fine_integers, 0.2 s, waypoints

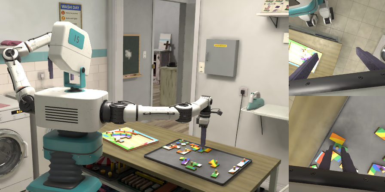R 446 -623 50, 0 -1 -100, -100 3 0, 26. L 356 236 406, 0 0 -100, 0 100 0, 128. Base. Camera -1274 -709 697, 95 25 -21, 26 -97 2
44576,-62268,4965,21798,-22547,27,2634,35600,23586,40559,7,-31412,0,12800,0,0,0

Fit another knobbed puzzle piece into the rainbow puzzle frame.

44435,-62247,3465,21789,-22551,42,2634,35602,23583,40557,6,-31409,0,12800,13,-1,2
